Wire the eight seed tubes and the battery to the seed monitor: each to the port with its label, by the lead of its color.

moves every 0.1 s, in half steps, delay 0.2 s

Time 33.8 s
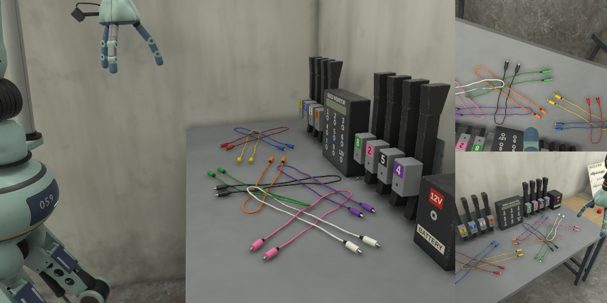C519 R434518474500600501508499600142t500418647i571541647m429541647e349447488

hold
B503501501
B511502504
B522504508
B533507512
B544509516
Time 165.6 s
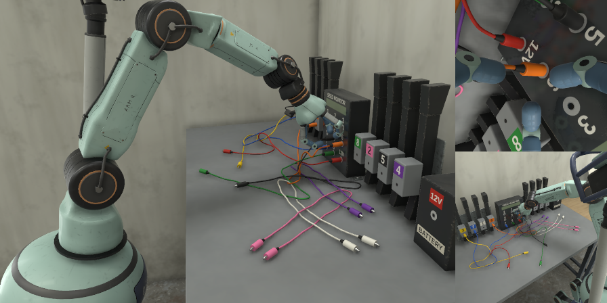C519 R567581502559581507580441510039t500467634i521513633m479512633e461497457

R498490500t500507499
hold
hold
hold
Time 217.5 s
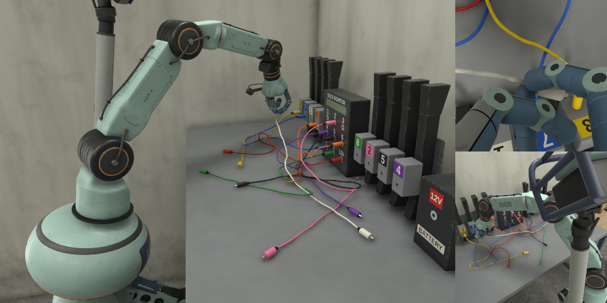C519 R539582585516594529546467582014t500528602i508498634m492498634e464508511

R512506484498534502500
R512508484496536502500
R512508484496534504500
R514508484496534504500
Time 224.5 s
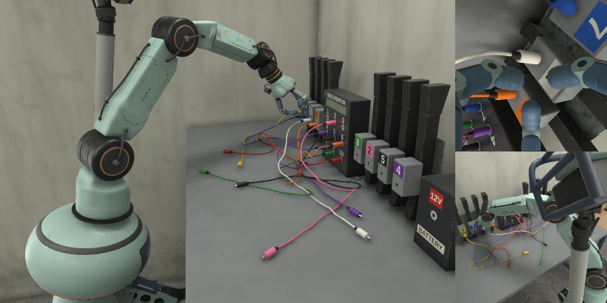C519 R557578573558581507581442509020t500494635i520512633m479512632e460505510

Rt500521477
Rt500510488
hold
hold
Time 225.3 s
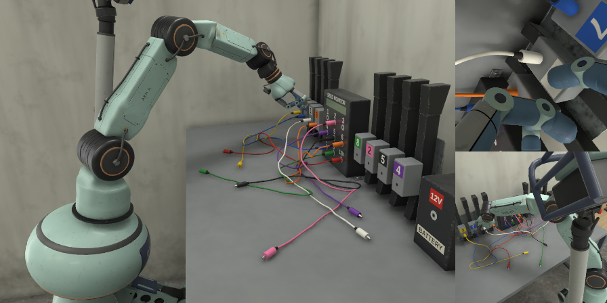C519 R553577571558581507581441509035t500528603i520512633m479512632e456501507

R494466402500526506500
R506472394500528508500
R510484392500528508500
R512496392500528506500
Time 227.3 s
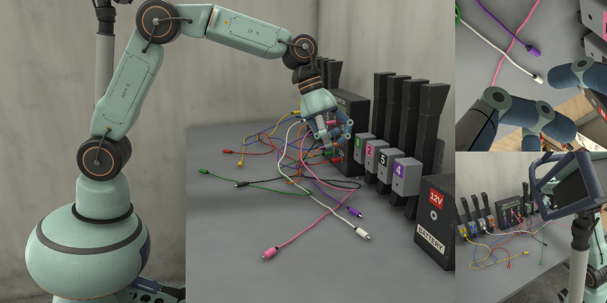C519 R558577456526592469558460429035t500528603i520512633m479512632e459498478

R510544404504526502500
R509556412504526502500
R507560430502524502500
R507560446502520502500
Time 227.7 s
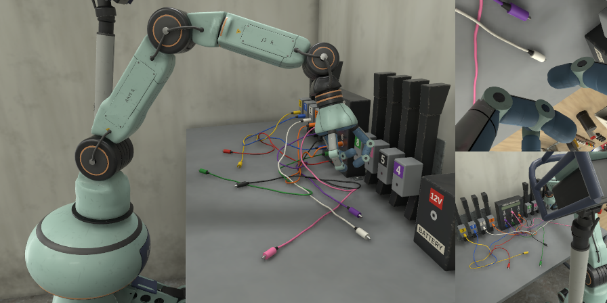C519 R560584435517593468542464417035t500528603i520512633m479512632e469505470

R505554462502514500500
R502542472500508500500
R500522486
hold
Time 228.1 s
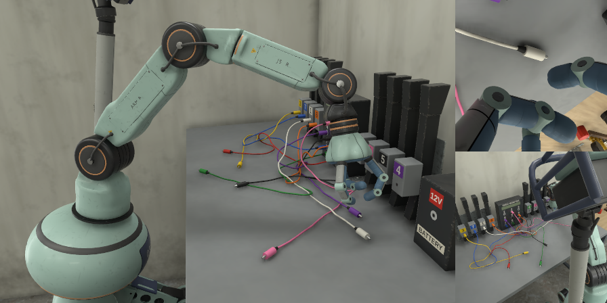C519 R562597424511594468531466411035t500528603i520512633m479512632e476511465

hold
hold
R502520506500498500500
R500540510500494500500
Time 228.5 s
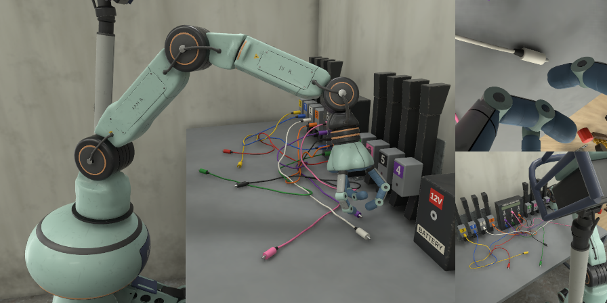C519 R562598422511594467531466411035t500528603i520512633m479512632e476512465

R500548508502492500500
R500542506502494500500
R500536504
R500526502
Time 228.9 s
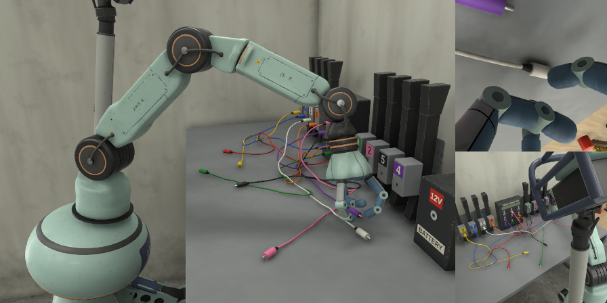C519 R562608424512594469535466412035t500528603i520512633m479512632e478514465

R500514502
hold
R500500500
hold
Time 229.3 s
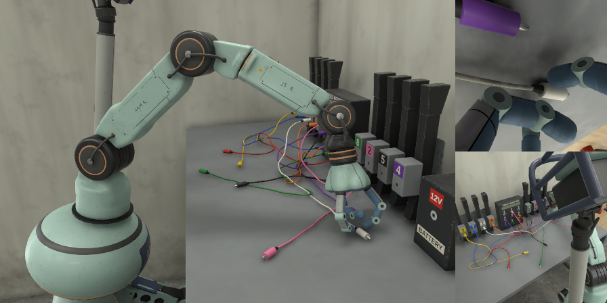C519 R562611424513594469535466412035t500528603i520512633m479512632e479515465

hold
hold
Ri489493503m512493503
Ri487492501m513492501
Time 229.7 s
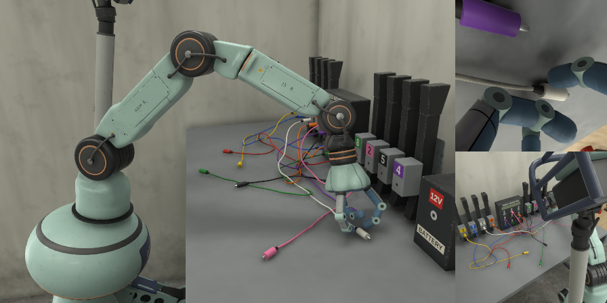C519 R562611424513594469535466412035t500528603i520512633m479512632e479515465

Ri486491498m514492498
Ri484490493m517491493
Ri483491491m517491491
Ri483493490m517493490
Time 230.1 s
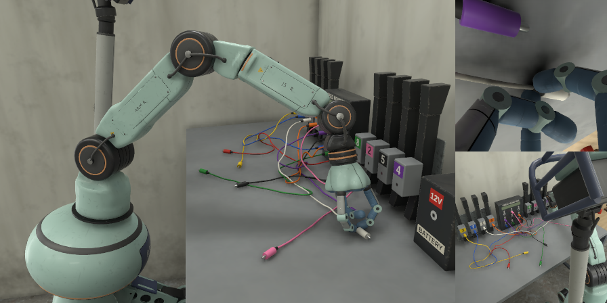C519 R562611424513594469535466412015t500528603i509503634m491503634e479515465

Ri483496490m516496490
Rm516498490
Ri484498490
hold
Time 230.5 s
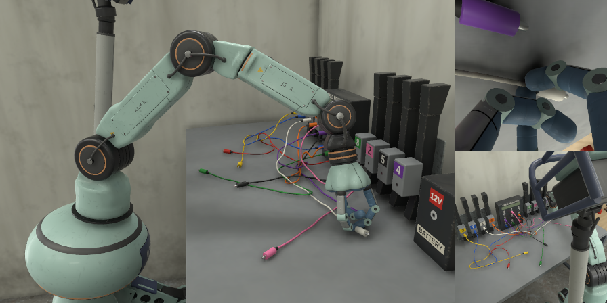C519 R562611424513594469535466412014t500528603i508499635m492499635e479515465

hold
R496474502500494500500
R492444504500486500500
R488424512500472498500
R490416522500458500500
R489410534498446500500
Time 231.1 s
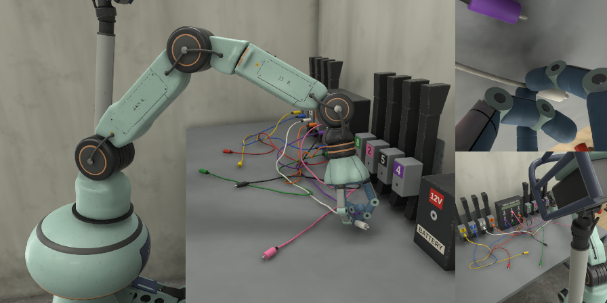C519 R561603425515594470541466415014t500528603i508499635m492499635e473509466

R491406546500440500500
R489410558500440502500
R489418566500440502500
R489434580500438502500
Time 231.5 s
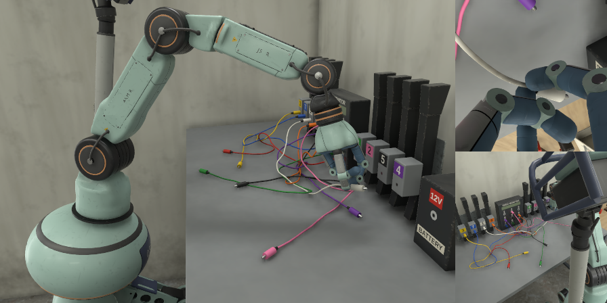C519 R559583434527594478571465439014t500528603i508499635m492499635e460499470

R489450592500438502500
R488470600500438500500
R488488606502438500500
R488498608502438502500
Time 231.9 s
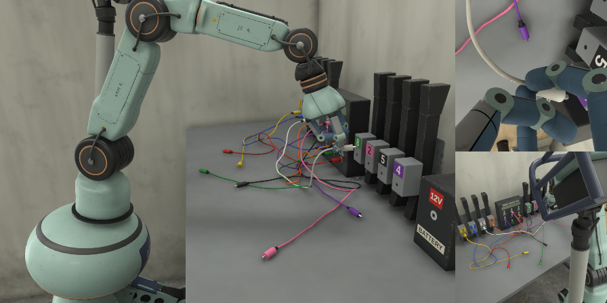C519 R556570452534594491591465478014t500528603i508499635m492499635e451493475

R488502606502438502500
R488502606500438500500
R486502606500438500500
R486502608502438502500
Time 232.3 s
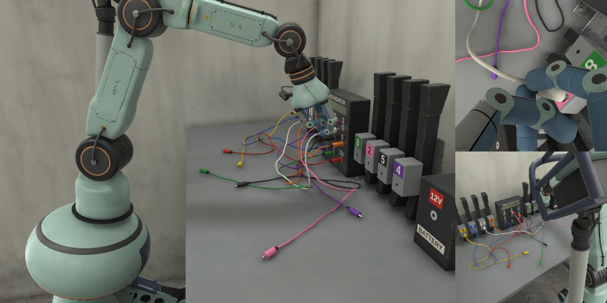C519 R553569476534594508591465522014t500528603i508499635m492499635e447491478

R488502608502438502500
R490504606502440500500
R490504600500442500500
R491502592500446500500
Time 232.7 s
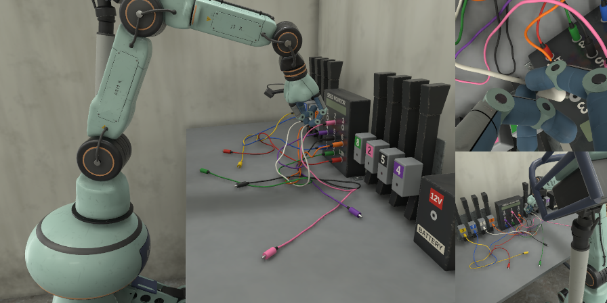C519 R550569500527594522572466561014t500528603i508499635m492499635e449492481

R491502584502456502500
R491500588502474502500
R490502596
R488502594
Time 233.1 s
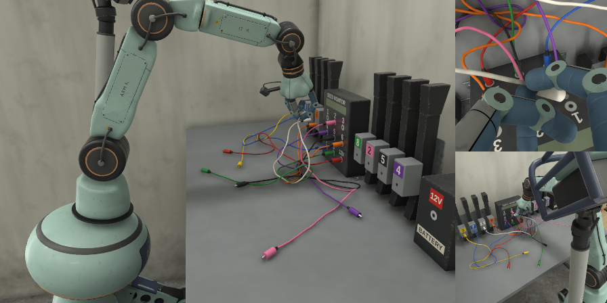C519 R547570520517594530546466582014t500528603i508499635m492499635e453494485

R491500582502500498500
R493500564
R495500548500502500500
R502502520500514502500
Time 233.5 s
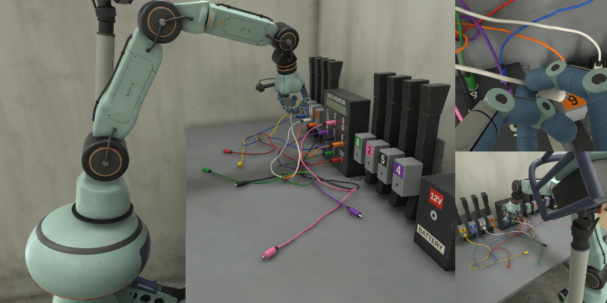C519 R544570539516594530544466583014t500528603i508499635m492499635e455496490

R508506496498528502500
R512508482498534502500
R512508482498534502500
R512508484496534504500
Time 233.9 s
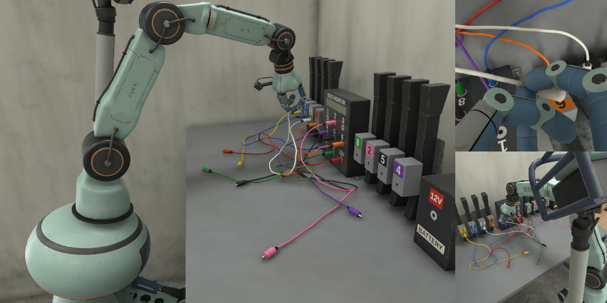C519 R545571542519595526555467577014t500528603i508499635m492499635e455496491

R512508484496534504500
R514510484496534504500
R514508484496534502500
R514508486496534502500
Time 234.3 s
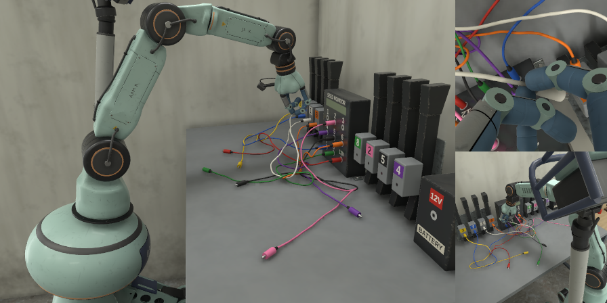C519 R548573539522596519574471561014t500528603i508499635m492499635e457497492

R514508486498534504500
R514508486498534504500
R516508486498534504500
R516506488498534504500
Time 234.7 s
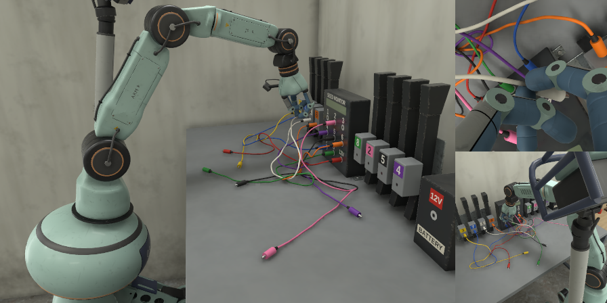C519 R552575535523597510589475537014t500528603i508499635m492499635e459499494

R518508488500532504500
R522508492500524504500
R522508496500518502500
R514504498
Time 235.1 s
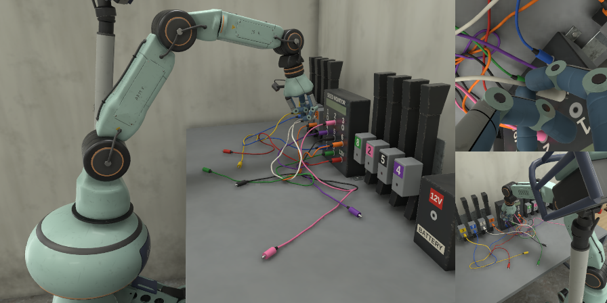C519 R555576532522597504596478518014t500528603i508499635m492499635e464503496

hold
R500498500500500500500
hold
hold
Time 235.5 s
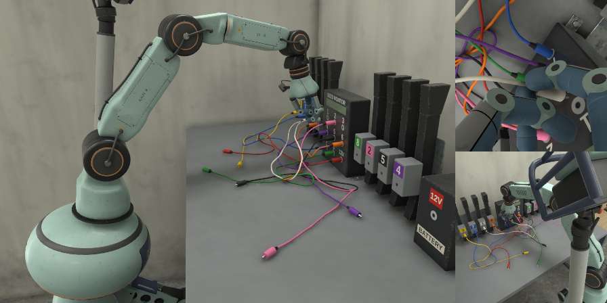C519 R558577532521598503597478512014t500528603i508499635m492499635e466504496

R506496498500500502500
R512492496498502504500
R516494496
R516498500
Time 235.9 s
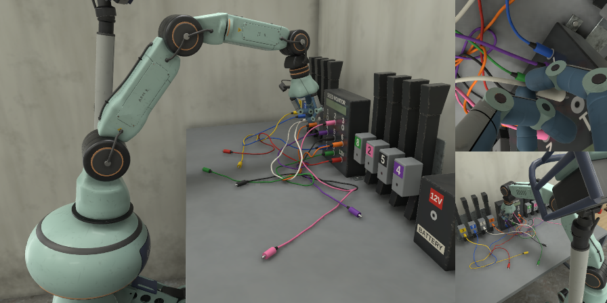C519 R558576532520598503597480512014t500528603i508499635m492499635e467506497

R512500500
R512502500
R512500502
R510498502
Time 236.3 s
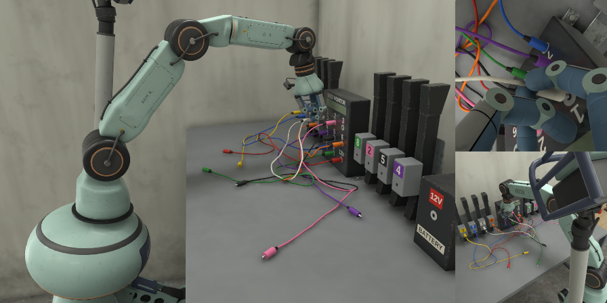C519 R562576532519598502597481511014t500528603i508499635m492499635e470508498

hold
hold
hold
R506500500502500484500
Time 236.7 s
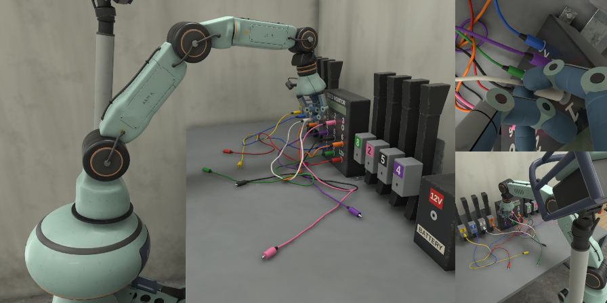C519 R563576532519598502597481511014t500528603i508497634m492497634e471509498

R510500502505500468500
R510498502505500462500
R512498502505500460500
R516498502505500460500
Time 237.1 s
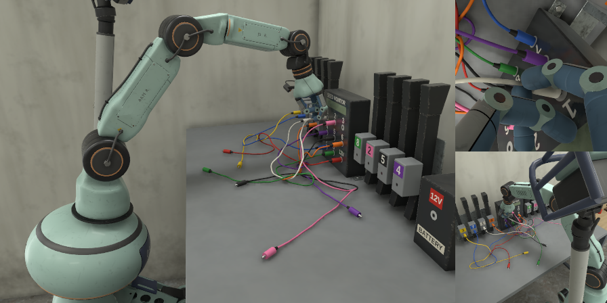C519 R564576532536593504593463510016t500528603i508495634m492495634e464502495

R516498502505498462500
R520498504502498476500
R522498504502500490500
R524496504
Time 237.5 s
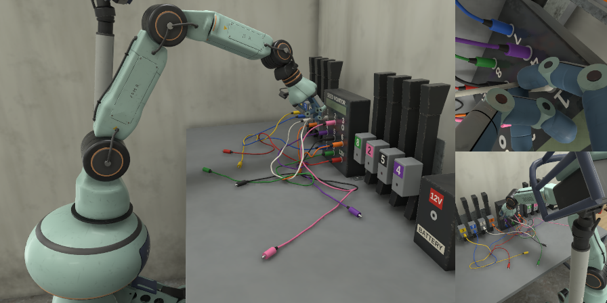C519 R566576532557582506581443509019t500528603i508492632m492491632e457497493

R526498504
hold
R520498502
hold
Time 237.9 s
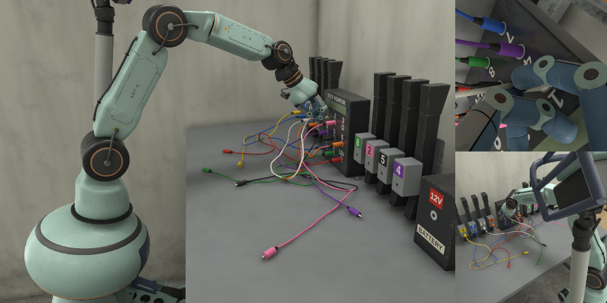C519 R568575533558581507581442508024t500528603i508487629m491487629e458498493

R516498502
R508500502
R496500500
R484502500
R478502500
R484500500
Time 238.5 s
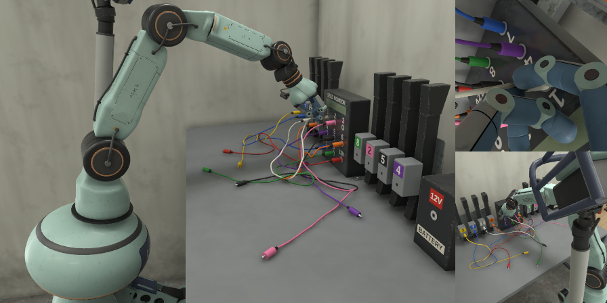C519 R566575532558581507581441508019t500528603i508491632m492491632e455497492

hold
hold
hold
Rt500476523i505507497m496507497
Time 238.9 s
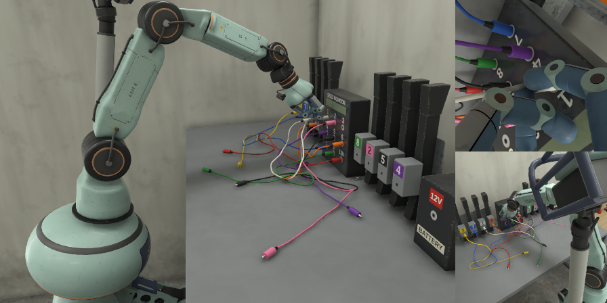C519 R564576532558581507581441508014t500528603i508498635m492498635e454496492

Rt500449530i516515496m485514496
Rt500456524i518516495m483516495
R498498500t500468511i512512499m488512498
R498490500t500479505i503503501m497504501
R496476500t500481505i498499502m502500502
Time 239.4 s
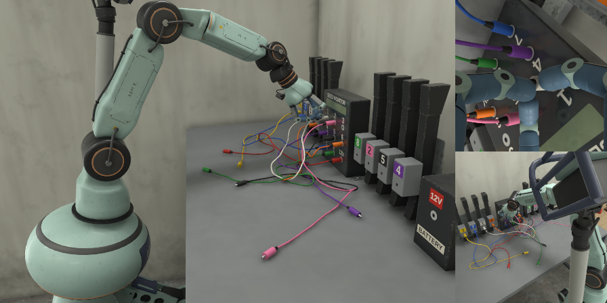C519 R564575532559581507580441508026t500486630i522511630m479511630e454496492

R494466498t500487502m503498502
R494462498t500495500
R494468500t500506498
R496478500t500509499
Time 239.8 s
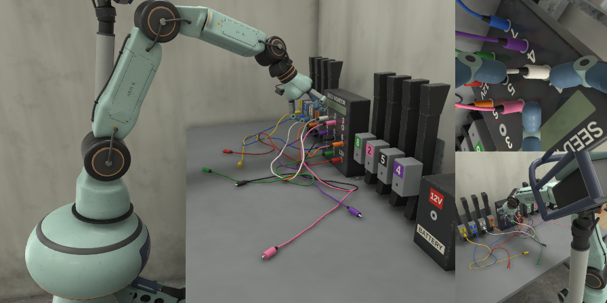C519 R563569532558581507580441508040t500466634i522512632m479513632e451494491

Rt500508499
R500498500
hold
Rt500501500
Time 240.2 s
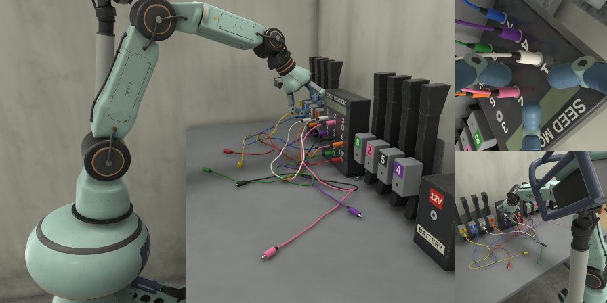C519 R562566532558581507580441508033t500475633i521512632m479512633e450494490

Rt500506503
Rt500520504
Rt500525496
Rt500531483
Rt500530474
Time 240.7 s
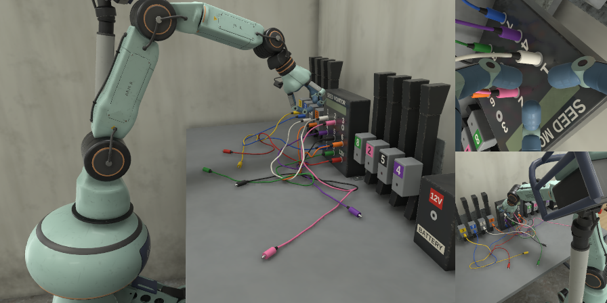C519 R562566532558581507580441508021t500493635i521512632m479512633e450494490

Rt500526473
hold
hold
hold
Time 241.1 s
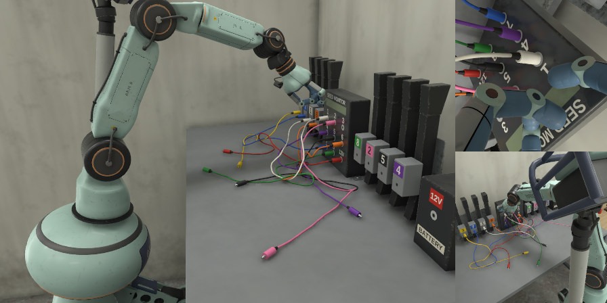C519 R562566532558581507580441508034t500526605i521512632m479512633e450494490

hold
R472498490
R448498473500504500500
R453500443500516504500
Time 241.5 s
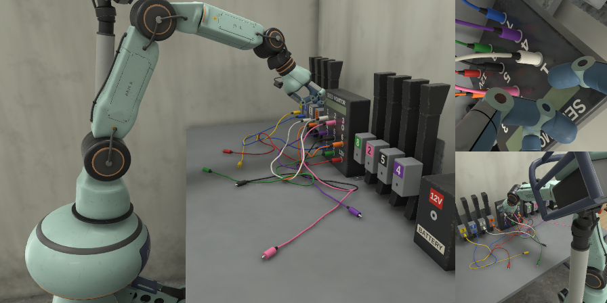C519 R560566531558581507580441508035t500528602i521512632m479512633e448493489

R473510416500528508500
R496516402500536510500
R508518400500538510500
R514518398500538510500
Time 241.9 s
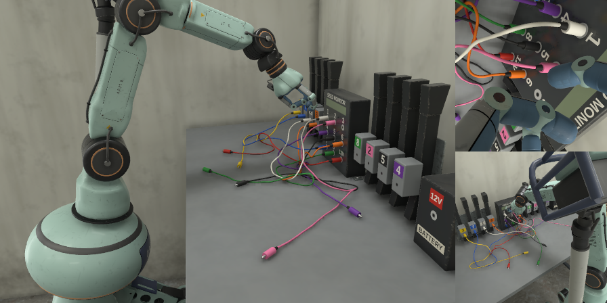C519 R554567515555583497583445494035t500528602i521512632m479512633e442490485

R516518400502536510500
R516518400502536510500
R516516400502536508500
R516518400502536508500
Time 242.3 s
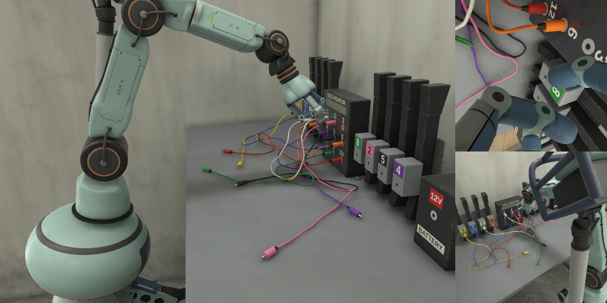C519 R557572489545588483581452467035t500528602i521512632m479512633e447491484

R514518400502536508500
R516520398504538508500
R516522398504538508500
R514530404506536506500
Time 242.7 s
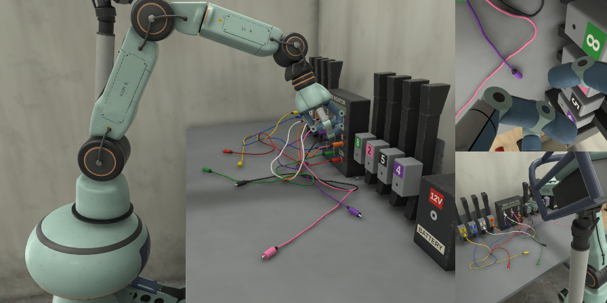C519 R560575470534591475573458447035t500528602i521512632m479512633e455495481

R513540412506534504500
R511546428504530504500
R509548444504526504500
R507546462502518502500
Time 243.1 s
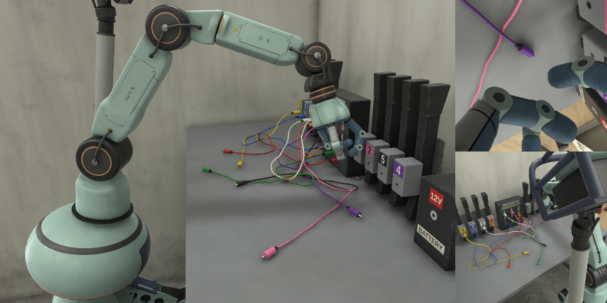C519 R563584451523593472559464428035t500528602i521512632m479512633e465502476

R504540474500510502500
R502522486500504500500
R500506496500502500500
R498500502
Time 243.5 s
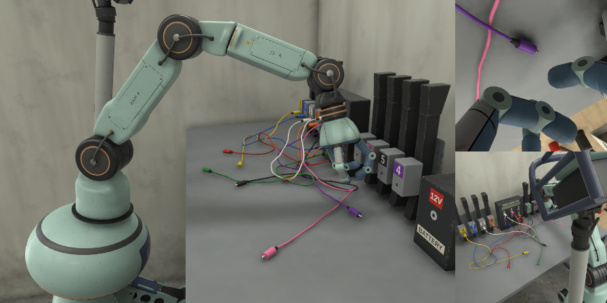C519 R564592445519594472552466422035t500528602i521512632m479512633e471506473

hold
hold
hold
R500520500498502498500
R500542502494506496500
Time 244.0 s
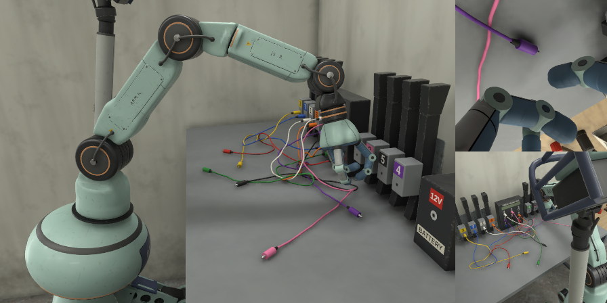C519 R564592445519594471552466422035t500528602i521512632m479512633e470506473

R502554504490508494500
R502558504490508494500
R500554502492506494500
R500544502494504496500
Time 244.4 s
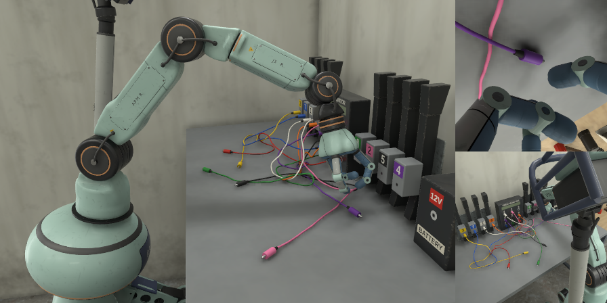C519 R564601445520592466547460421035t500528602i521512632m479512633e473508475

R498534502496502498500
R498526502
R500512500
hold
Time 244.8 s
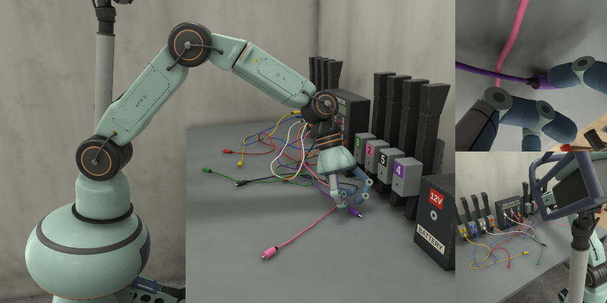C519 R564610445521590462544456422035t500528602i521512632m479512633e476510475

R500500500
hold
Ri489494503m510494503
Ri488493503m512493503
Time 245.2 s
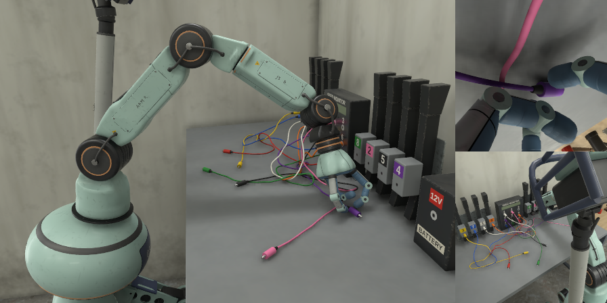C519 R564611445522590462544456422035t500528602i521512632m479512633e476511475

Ri486492499m514491498
Ri484490493m517490492
Ri483490490m517490489
Ri482492488m519492487
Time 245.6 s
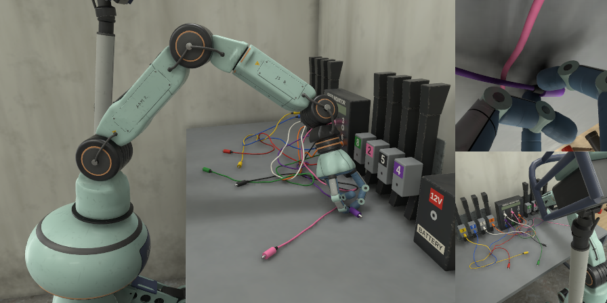C519 R564611445522590462544456422018t500528602i510505635m491505635e476511475

Ri481495488m519495487
Ri482498488m519498487
hold
hold
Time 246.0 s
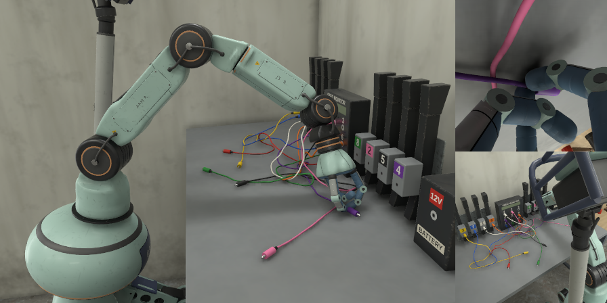C519 R564611445522590462544456422014t500528602i508499634m492498634e476510475

R492472496502498500500
R486442488502494502500
R483424468506488504500
R483422444508480506500
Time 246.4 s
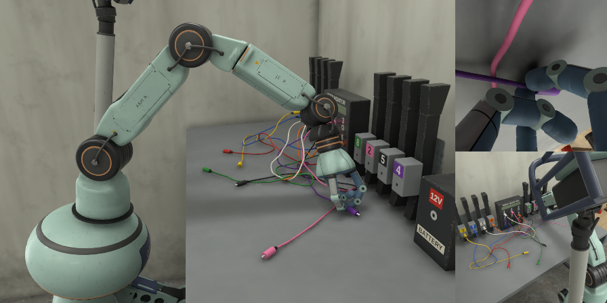C519 R562605444522590463546457422014t500528602i508499634m492498634e472507475

R487430422510476506500
R491440410510476508500
R495454412506484506500
R497466424502492502500
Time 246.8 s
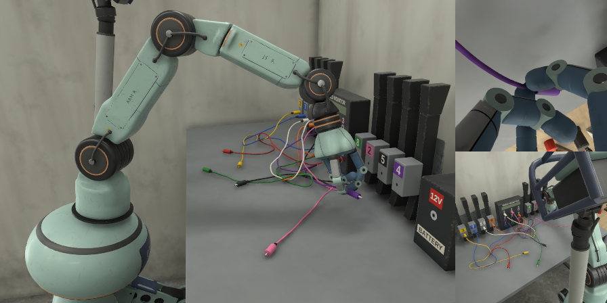C519 R560591432523593472558463427014t500528602i508499634m492498634e466503468

R497470438
R499476452498498500500
R502492480500486502500
R506504506502474504500
